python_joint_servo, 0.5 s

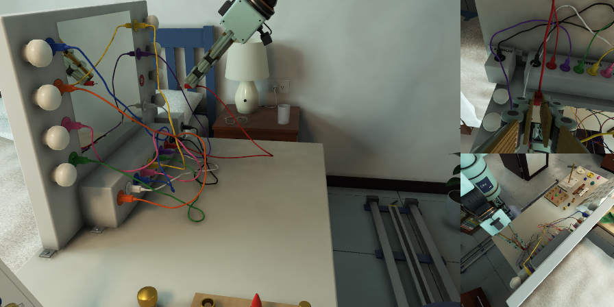R joints 11 48 125 -13 -36 2, 861 -120 250, 68 0 -74, 0 100 0, 12. Torso joints 327. Camera 585 869 479, 17 -90 -41, -98 -17 -2
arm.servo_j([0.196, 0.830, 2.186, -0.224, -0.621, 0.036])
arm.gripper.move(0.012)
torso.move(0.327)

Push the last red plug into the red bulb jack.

arm.servo_j([0.211, 0.875, 1.968, -0.316, -0.469, 0.128])
arm.gripper.move(0.000)
